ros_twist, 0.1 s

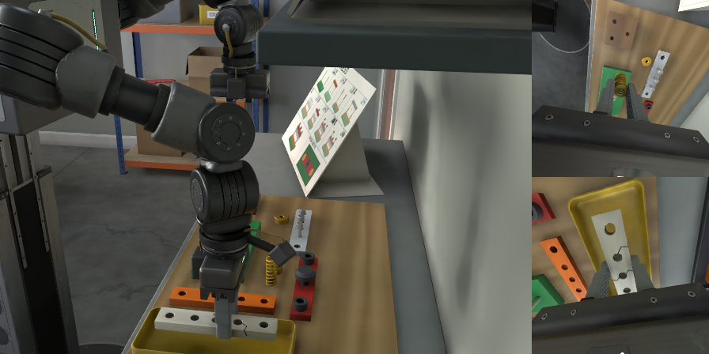R 603 -340 69, 0 0 -100, 19 -98 0, 34. L 471 53 218, 0 0 -100, 98 18 0, 19. Base. Camera 873 -951 588, -30 87 -40, 94 33 1

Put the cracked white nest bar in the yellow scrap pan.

right_twist: {linear: {x: 0.001, y: -0.002, z: -0.024}, angular: {x: 0.00, y: 0.00, z: 0.00}}
right_gripper: {position: 0.024}
left_twist: {linear: {x: 0.000, y: 0.000, z: 0.000}, angular: {x: 0.00, y: 0.00, z: 0.00}}
left_gripper: {position: 0.015}
cmd_vel: {linear: {x: 0.000, y: 0.000}, angular: {z: 0.00}}
